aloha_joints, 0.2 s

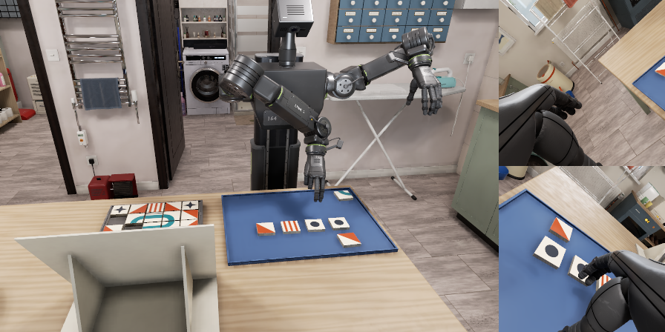R joints 112 2 -124 112 66 -73 130, 449 29 929, 0 -1 -100, 97 -24 0, 67, tips 12 0 105, 20 79 105, 6 79 106, -8 34 56, -18 33 50. L joints 9 113 17 124 100 -70 41, 417 325 1187, 0 0 -100, -100 -1 0, 81, tips 13 10 103, 18 -89 104, 3 -90 105, -11 -90 102, -24 -88 86. Torso joints 718. Base. Camera 1355 -296 1475, -89 11 -44, 12 99 0
[0.165, 1.964, 0.302, 2.159, 1.750, -1.213, 0.714, 1.00, 0.013, 0.010, 0.103, 0.018, -0.089, 0.104, 0.003, -0.090, 0.105, -0.011, -0.090, 0.102, -0.024, -0.088, 0.086, 1.963, 0.033, -2.162, 1.960, 1.158, -1.270, 2.270, 0.83, 0.012, 0.000, 0.105, 0.020, 0.079, 0.105, 0.006, 0.079, 0.106, -0.008, 0.034, 0.056, -0.018, 0.033, 0.050, 0.718, 0.000, 0.000, 0.000]

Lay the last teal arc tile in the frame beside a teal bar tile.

[0.164, 1.964, 0.301, 2.160, 1.749, -1.212, 0.716, 1.00, 0.013, 0.010, 0.103, 0.018, -0.089, 0.104, 0.003, -0.090, 0.105, -0.011, -0.090, 0.102, -0.024, -0.088, 0.086, 1.849, -0.096, -2.030, 1.900, 1.106, -1.360, 2.202, 0.83, 0.012, 0.000, 0.105, 0.020, 0.079, 0.105, 0.006, 0.079, 0.106, -0.008, 0.034, 0.056, -0.018, 0.033, 0.050, 0.718, 0.000, 0.000, 0.000]
